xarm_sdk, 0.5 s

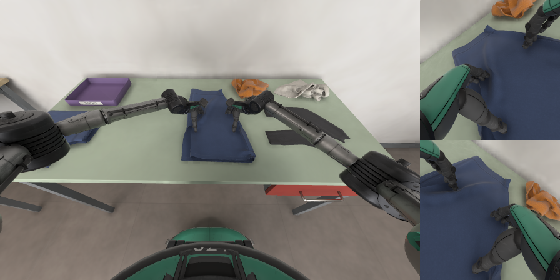R 616 -101 822, -1 21 -98, 98 17 3, 96, tips 15 -12 123, 21 106 124, 4 106 125, -13 107 122, -27 101 104. L 619 54 819, -1 -20 -98, -98 18 -3, 96, tips 15 12 123, 21 -106 124, 5 -106 126, -12 -107 121, -28 -104 103. Base. Head 0 46. Camera 129 0 1299, 61 0 -79, 0 -100 0
right.set_servo_cartesian([615.8, -100.6, 822.0, 178.2, -11.9, 100.2])
right.set_gripper_position(850)
right.move_thumb(15.0, -12.3, 122.9)
right.move_index(21.2, 105.7, 124.2)
right.move_middle(4.1, 106.3, 125.2)
right.move_ring(-12.6, 107.1, 121.8)
right.move_little(-27.5, 100.8, 104.2)
left.set_servo_cartesian([618.7, 54.4, 818.8, -178.5, -11.3, -100.7])
left.set_gripper_position(850)
left.move_thumb(14.9, 11.9, 123.0)
left.move_index(21.1, -105.7, 124.2)
left.move_middle(4.5, -106.3, 125.5)
left.move_ring(-12.5, -107.2, 121.2)
left.move_little(-27.6, -103.7, 102.6)
base.move(0.0, 0.0, 0.0)
head.move(-0.1, 45.8)

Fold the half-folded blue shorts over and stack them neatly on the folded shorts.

right.set_servo_cartesian([615.9, -100.5, 818.0, 178.2, -11.9, 100.2])
right.move_thumb(15.1, -12.5, 122.5)
right.move_index(21.1, 105.6, 124.3)
right.move_middle(4.2, 106.5, 125.2)
right.move_ring(-12.6, 107.0, 121.1)
right.move_little(-28.4, 104.2, 102.0)
left.set_servo_cartesian([618.7, 54.5, 814.7, -178.6, -11.4, -100.7])
left.move_thumb(14.9, 12.1, 123.5)
left.move_index(21.0, -105.7, 124.4)
left.move_middle(3.7, -106.5, 124.5)
left.move_ring(-12.5, -105.3, 122.2)
left.move_little(-27.6, -104.5, 102.4)
base.move(0.0, 0.1, 0.0)
head.move(0.0, 45.8)
